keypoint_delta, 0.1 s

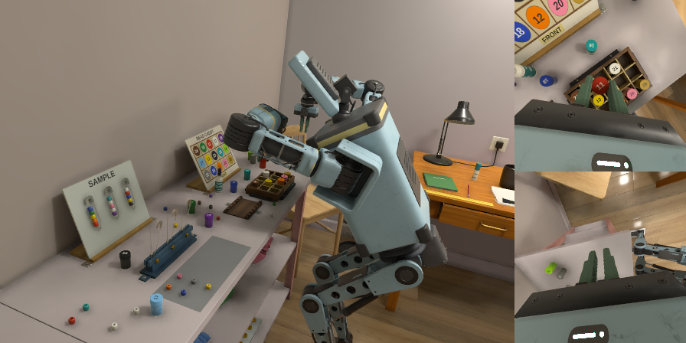R 273 495 1802, 0 100 1, 92 0 -39, 13. L 71 542 1477, -14 90 41, 94 0 34, 28. Base. Camera 677, 3 38 93, 100 -8 0

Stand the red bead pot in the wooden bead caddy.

R500500500500500499500500499 L503532514498500498508500504
